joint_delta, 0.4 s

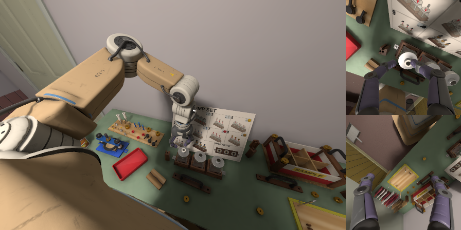R joints 157 46 -123 129 -79 44 104, 282 -316 355, 0 0 -100, 50 87 0, 126, tips 0 -74 146, 0 74 147. L joints 108 26 -119 110 -65 6 -50, 366 214 135, 0 1 -100, 74 -67 -1, 31, tips 0 24 146, 0 -24 147. Torso joints 465. Base. Head 38 42. Camera 90 49 622, 59 45 -67, 61 -79 0

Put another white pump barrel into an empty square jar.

Rt500500500i500500500 L520680476538474465587499t500501500i500500500
